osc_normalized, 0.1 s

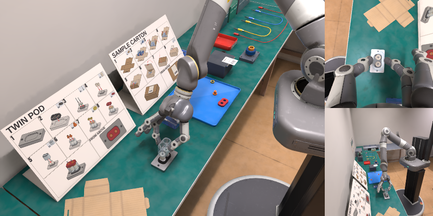R 488 126 102, 18 49 -85, 97 -26 5, 28, tips 0 -28 176, 30 97 176, 0 24 178, -30 95 176. Camera 289 750 880, 23 -69 -68, -95 -31 -1

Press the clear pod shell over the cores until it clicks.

[0.005, -0.002, -0.007, 0.000, 0.000, 0.000, 0.83, 0.000, 0.023, -0.010, 0.000, 0.008, -0.007, 0.000, -0.032, -0.013, 0.000, 0.006, -0.003]
